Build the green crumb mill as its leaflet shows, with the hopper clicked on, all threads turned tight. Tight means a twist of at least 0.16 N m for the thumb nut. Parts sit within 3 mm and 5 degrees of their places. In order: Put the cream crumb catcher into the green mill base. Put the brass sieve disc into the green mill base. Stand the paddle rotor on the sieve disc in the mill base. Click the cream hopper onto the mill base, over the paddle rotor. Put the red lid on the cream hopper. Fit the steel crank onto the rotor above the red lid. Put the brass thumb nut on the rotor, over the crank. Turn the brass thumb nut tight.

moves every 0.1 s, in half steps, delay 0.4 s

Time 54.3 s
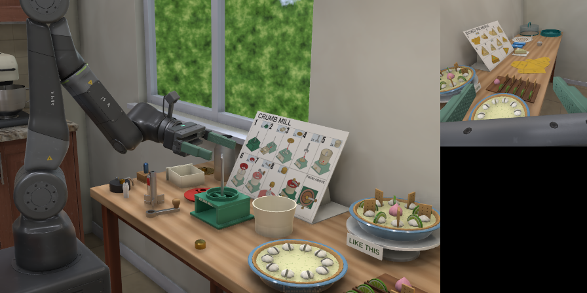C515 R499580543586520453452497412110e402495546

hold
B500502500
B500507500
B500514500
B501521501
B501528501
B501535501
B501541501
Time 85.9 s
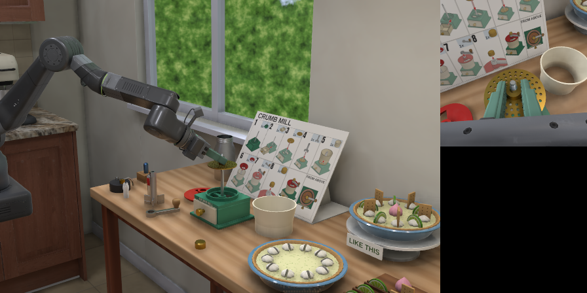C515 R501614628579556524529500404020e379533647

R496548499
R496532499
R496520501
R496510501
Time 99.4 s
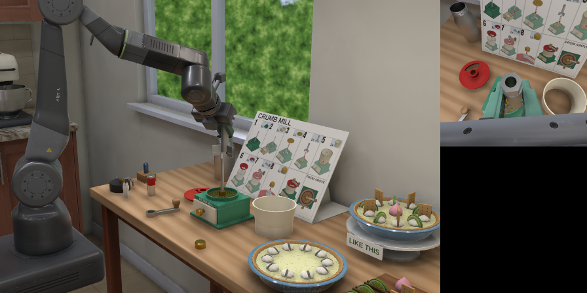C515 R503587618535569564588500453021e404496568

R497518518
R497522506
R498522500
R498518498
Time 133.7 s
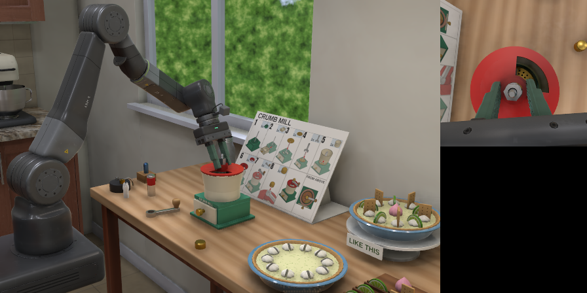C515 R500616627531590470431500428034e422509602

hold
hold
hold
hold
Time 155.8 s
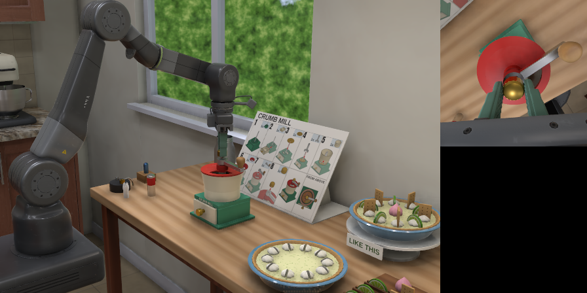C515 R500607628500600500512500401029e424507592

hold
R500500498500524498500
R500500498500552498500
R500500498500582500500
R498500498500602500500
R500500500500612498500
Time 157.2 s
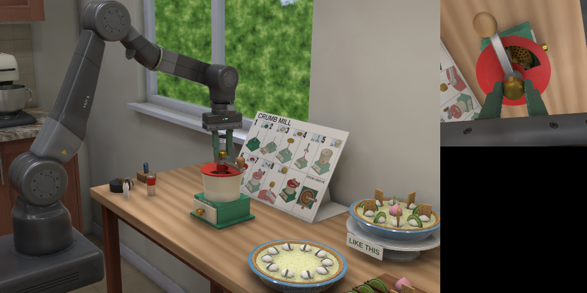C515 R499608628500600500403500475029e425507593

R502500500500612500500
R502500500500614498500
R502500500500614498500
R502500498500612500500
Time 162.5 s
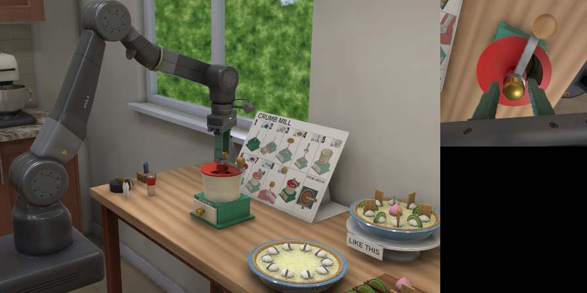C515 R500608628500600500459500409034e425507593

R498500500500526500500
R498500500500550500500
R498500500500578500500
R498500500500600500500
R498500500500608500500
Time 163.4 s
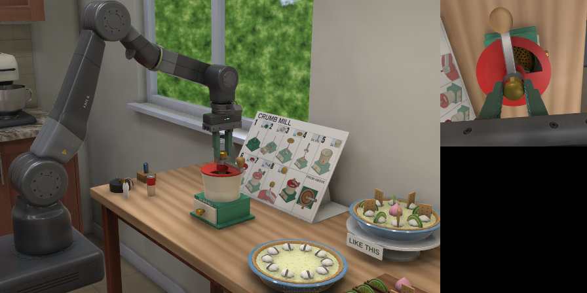C515 R500608628500600500411500455029e425507593

R502500502500612500500
R502500500500610498500
R502500500500610498500
R502500500500612498500
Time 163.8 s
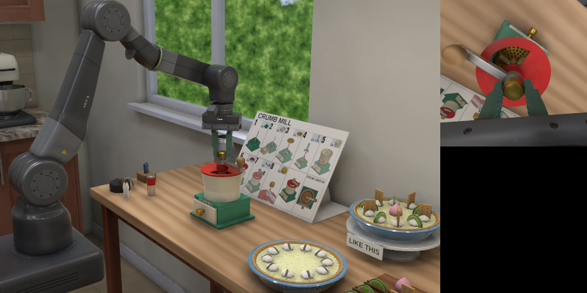C515 R499608628500600500407500536029e425507593

R502500500500612498500
R502500500500610498500
R502500498500610498500
R502500498500610498500
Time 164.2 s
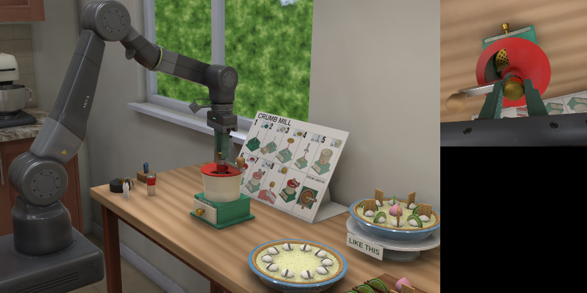C515 R499608628500600500465500594029e425507593

R502500498500612498500
R502500498500612498500
R503500496498610498500
R503500496498610500500
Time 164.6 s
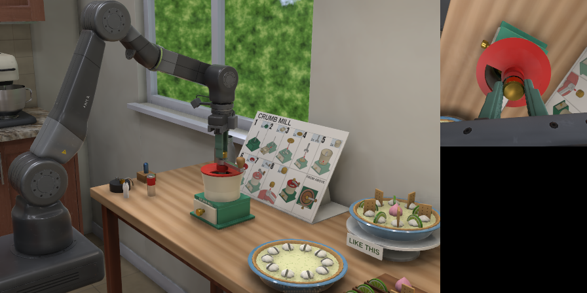C515 R499608628500600500546500589029e425507593

R501500496500606500500
R501500496500586498500
R501500496500562500500
R501500496500534500500
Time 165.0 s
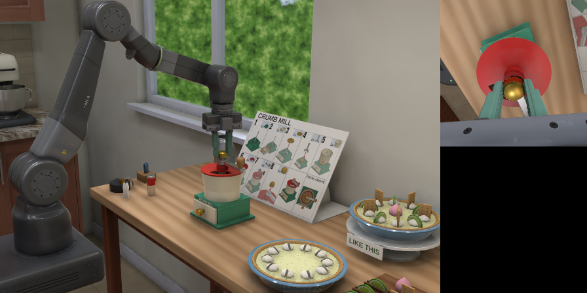C515 R499608628500600500597500525029e425507593

hold
hold
R498498498
hold
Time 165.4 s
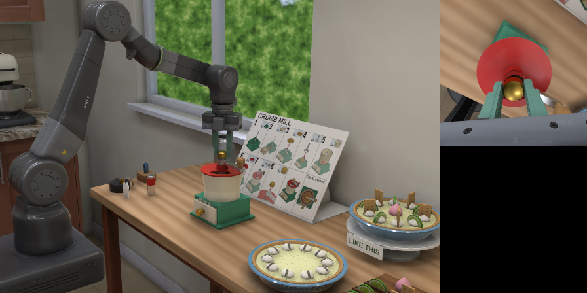C515 R500608628500600500595500468029e425507593

hold
hold
R498498498500500500511
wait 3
R498500500500498500500
R498500498500480500500
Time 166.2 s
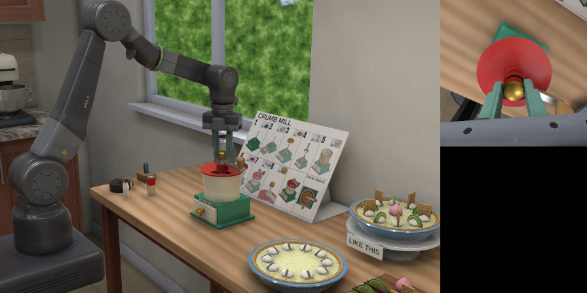C515 R500608628500600500594500466029e425507593

R500500498500456500500
R500498498500428498500
R498498498500404500500
R496498497500392500500
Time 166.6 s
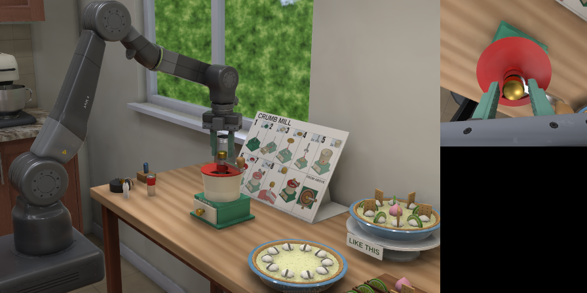C515 R500608628500600500594500467040e425507593

R498500500500390500500
R498498500500390500500
R498498500500390500500
R498498498500390500500
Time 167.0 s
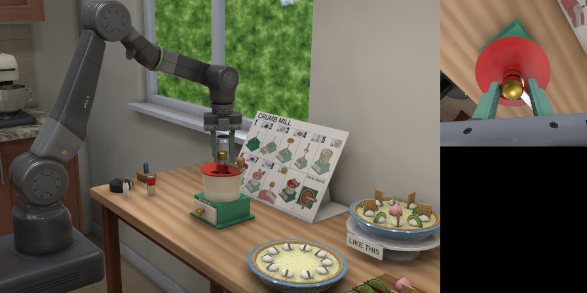C515 R500608628500600500598500518040e425507593

R498500498500390500500
R498500500500390500500
R498498500500390500500
R498498500500390500500
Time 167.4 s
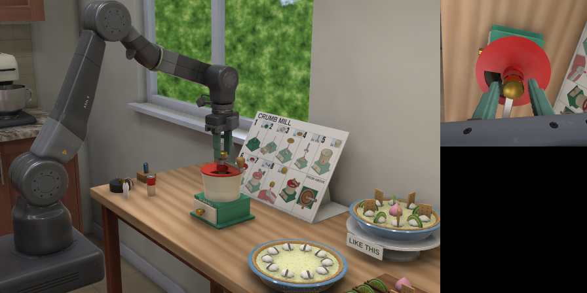C515 R500608628500600500552500585040e425507593

R498498498500390500500
R498500498500390500500
R498498500500390500500
R498498500500390500500
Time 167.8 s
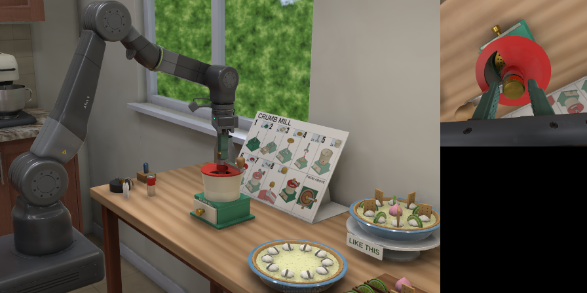C515 R500608628500600500481500598040e425507593

R498498500500390498500
R498500498500390498500
R498498498500390500500
R498498500500390500500
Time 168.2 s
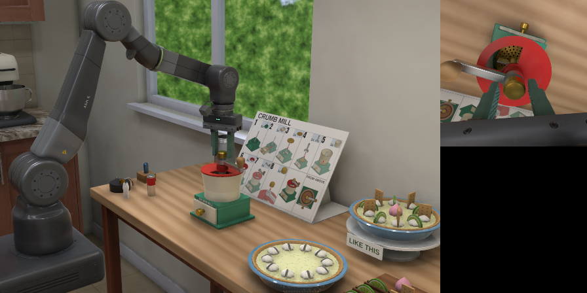C515 R500608628500600500414500551040e425507593

R498500500500392500500
R498500500498410500500
R498498498500434500460
R498498498500462500500
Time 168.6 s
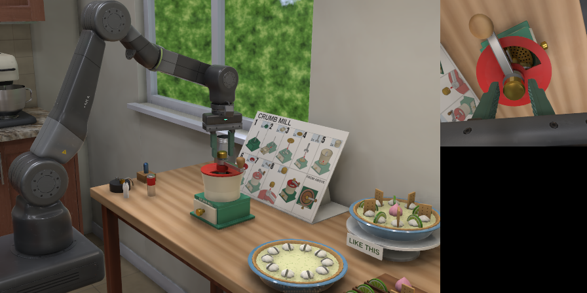C515 R500608628500600500405500470040e425507593

hold
hold
hold
R498498500
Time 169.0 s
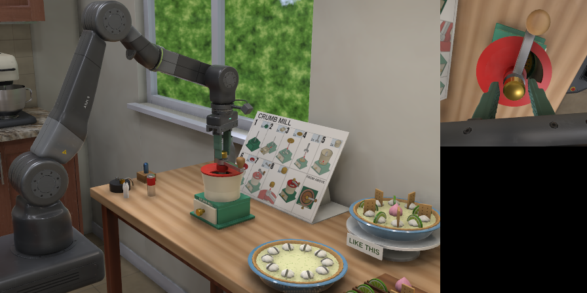C515 R500608628500600500449500414040e425507593

hold
R498498500500520500500
R498498500500546500500
R498498500500574498500
R498498500500596498500
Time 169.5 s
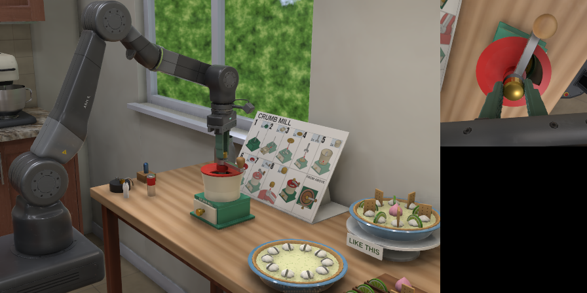C515 R500608628500600500458500409028e425507593

R498498500502606500500
R498498500502610498500
R500498500500610498500
R500498502500610498500
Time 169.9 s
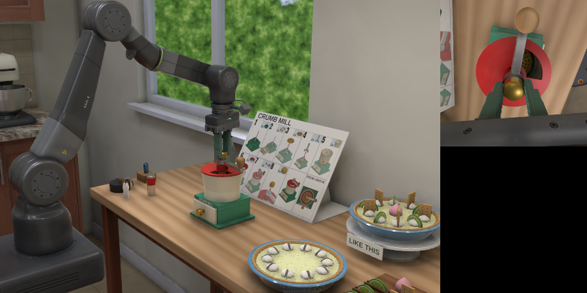C515 R500608628500600500431500428028e425507593

R500498502500610498500
R502498502500610498500
R502498500500610498500
R502498500500610498500
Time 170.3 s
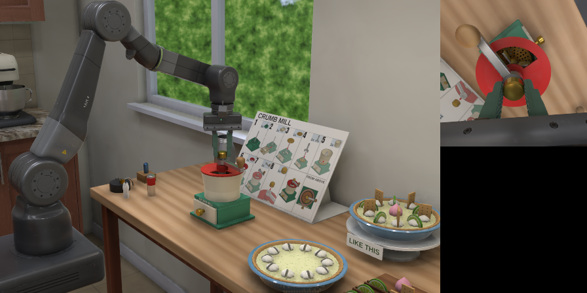C515 R499608628500600500400500501028e425507593

R502498500500610498500
R502498500500610498500
R502498500500610498500
R502498498500610498500
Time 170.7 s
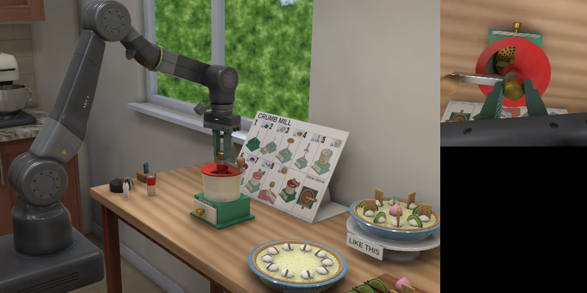C515 R499608628499600500434500575028e425507593

R502498498498610498500
R502498498498610498500
R502498498500612498500
R503498496500612500500
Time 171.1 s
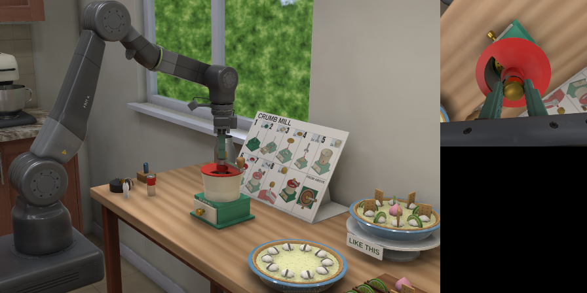C515 R499608628499600500512500599028e425507593

R503498496500610500500
R501498496500608500500
R501498496498590500500
R501498496498566500500
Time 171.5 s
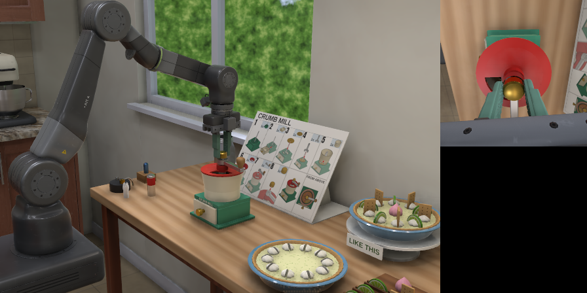C515 R499608628500600500576500565028e425507593

R501498496500538500500
hold
hold
R498498498500500500500
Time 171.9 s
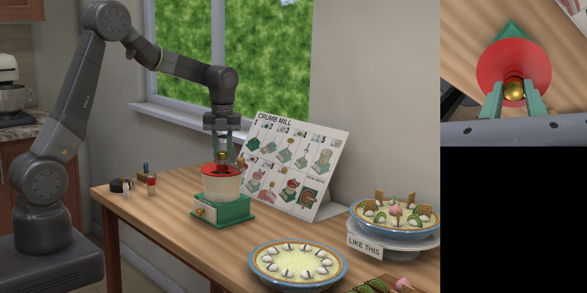C515 R499608628500600500598500483028e425507593

hold
hold
hold
R498498498500500500512
hold
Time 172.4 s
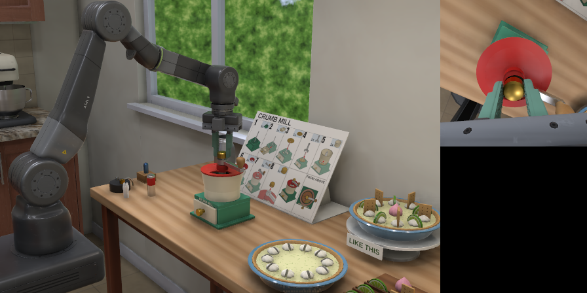C515 R500608628500600500594500466028e425508593

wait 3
R498500498500484500500
R498500498500460500500
R498498498500432500500
R498498498500408500500
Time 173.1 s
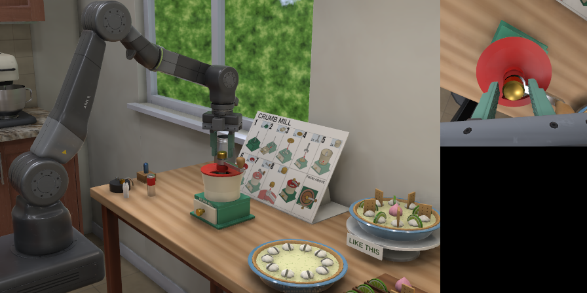C515 R500608628500600500594500466040e425507593

R498498500500394500500
R498500500500390500500
R498500500500390500500
R498498498500390500500
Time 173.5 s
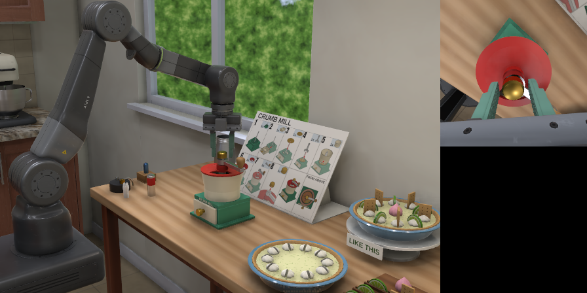C515 R500608628500600500600500495040e425507593

R498498498500390500500
R498498500500390500500
R498498500500390500500
R498498500500390500500
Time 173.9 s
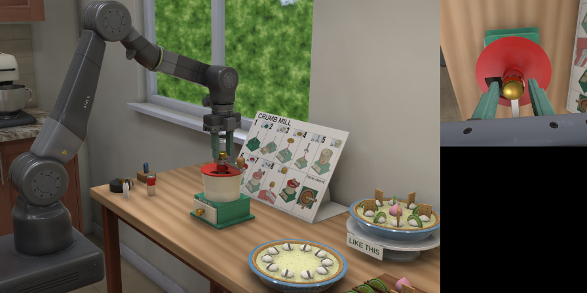C515 R500608628500600500572500570040e425507593

R498500498500390500500
R498500498500390500500
R498498500500390500500
R498498500500390500500
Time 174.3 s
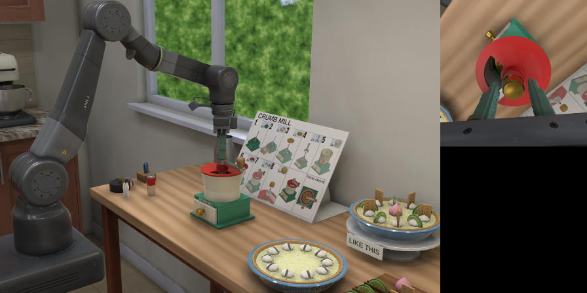C515 R500608628500600500496500600040e425507593

R498498500500390500500
R498498498498390500500
R498498498498390500500
R498500500500390500500
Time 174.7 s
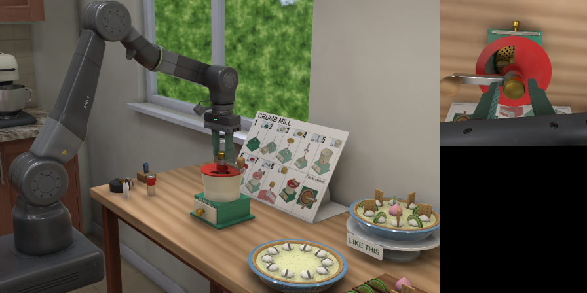C515 R500608628500600500423500564040e425507593

R498500500500390500500
R498498498500390500500
R498498498500406500500
R498498500500430500460
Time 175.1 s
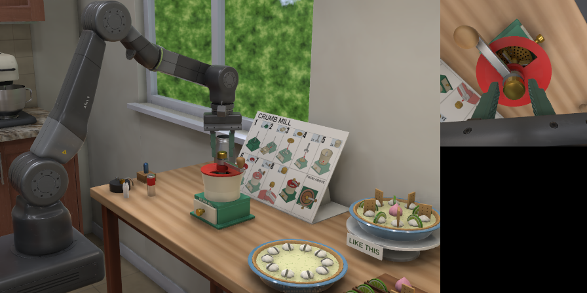C515 R500608628500600500400500495040e425507593

R498498500500456500500
hold
hold
hold
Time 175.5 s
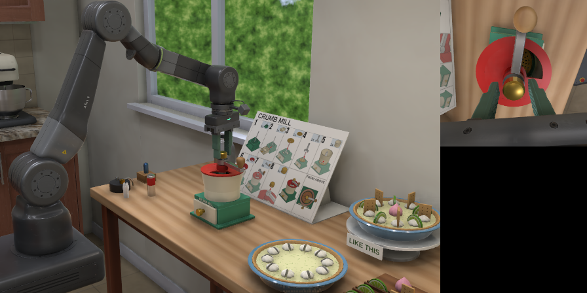C515 R500608628500600500442500419040e425507593

hold
hold
R498500500500514500500
R498500500500538500500
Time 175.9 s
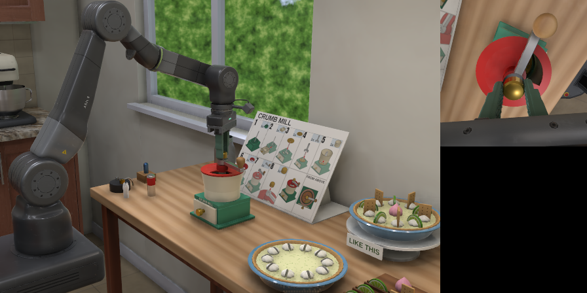C515 R500608628500600500458500409028e425507593

R498500500500568500500
R500500500500592500500
R500500500500604498500
R500500500500608498500
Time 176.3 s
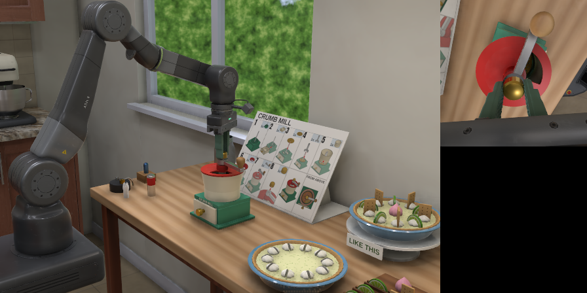C515 R500608628500600500451500413028e425507593

R500500500500610498500
R500500500500610498500
R500500500500608498500
R500500500500608498500
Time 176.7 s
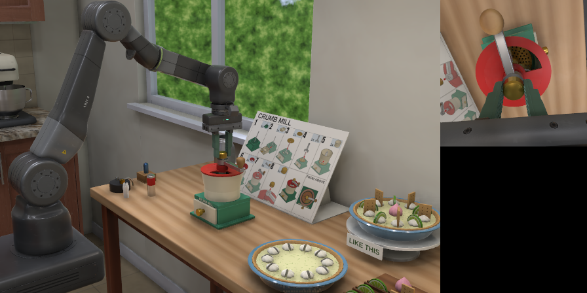C515 R499608628500600499406500465028e425508593

R500500500500610498500
R502500500500610498500
R502500500500608498500
R502500500500608498500
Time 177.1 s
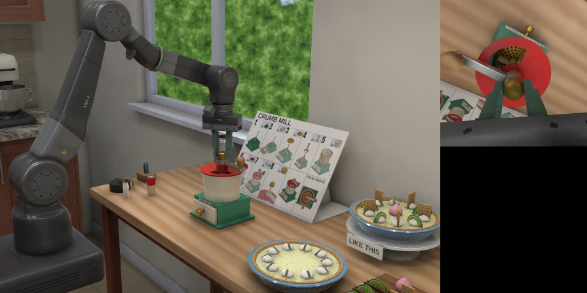C515 R499608628500600500411500546028e425508593

R502500498500610498500
R502500498500610498500
R502500498498610498500
R502500498498608498500
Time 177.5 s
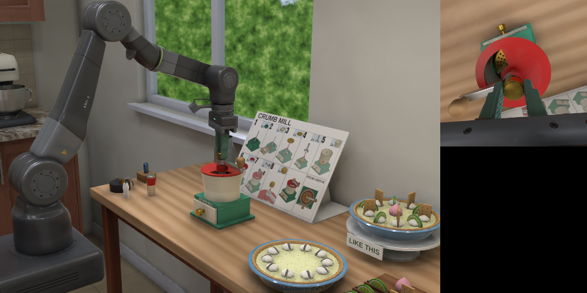C515 R499608628499600500464500593028e425508593

R502500498500608498500
R500500498500610498500
R500500498500602500500
R500500498500588500500
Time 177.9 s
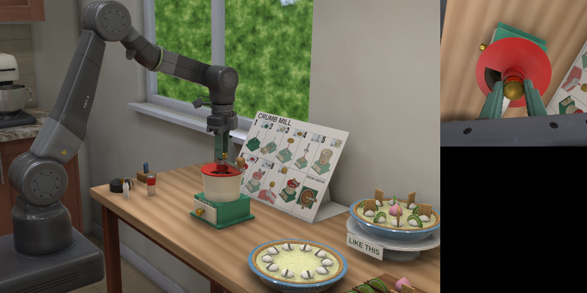C515 R499608628500600500555500584028e425508593

R500500498498572498500
R500500498498560500500
R500500498500548500500
R500500498500538498500
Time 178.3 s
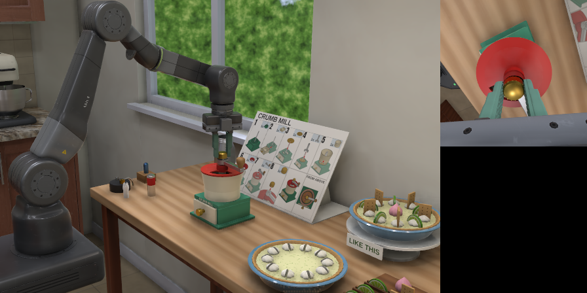C515 R499608628500600500598500521028e425508593

R500500498500528498500
R500500498500524500500
R500500498500516500500
hold
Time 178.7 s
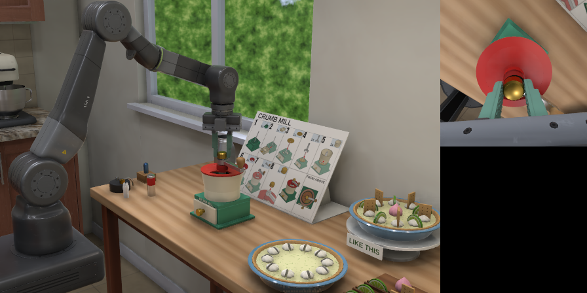C515 R499608628500600500598500480028e425508593

hold
R500500498500504498522
hold
hold
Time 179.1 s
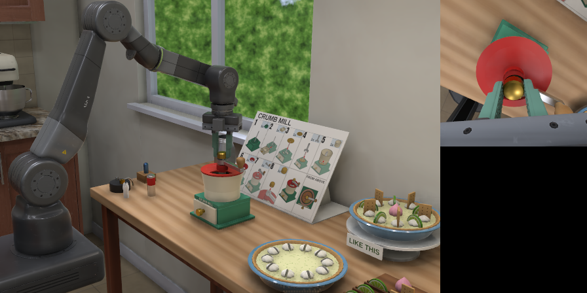C515 R499608628500600500595500469028e425508593

hold
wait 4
R498494498
R496486499
R496476497
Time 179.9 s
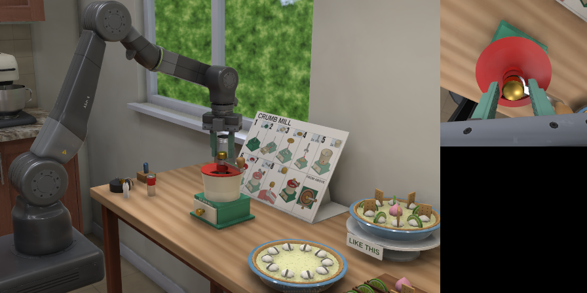C515 R500609628500600500595500467050e425508593

R497456495
R495440491502500498500
R489440478505500493500
R483450459508500487500
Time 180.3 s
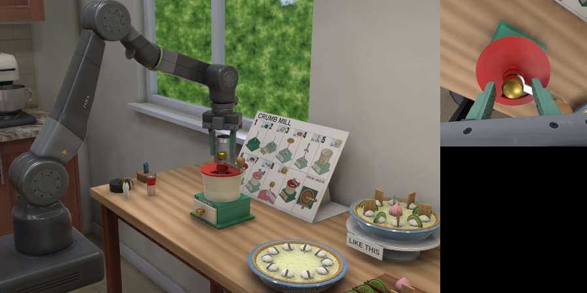C515 R500607628500600500594499467050e424507593

R474464439512500480500
R466476423514500474500
R463480417517500470500
R465482417517500472500
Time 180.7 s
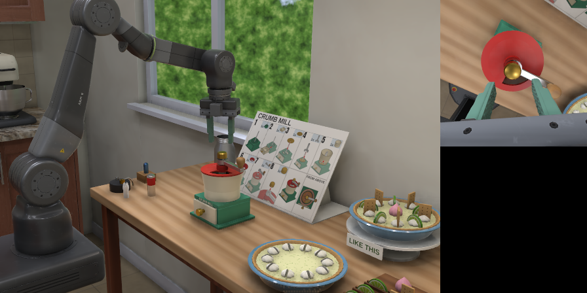C515 R498595624504600502594497467050e419504588

R469486430512500476500
R475490445509502481500
R484494463506500487500
R491496478503500492500
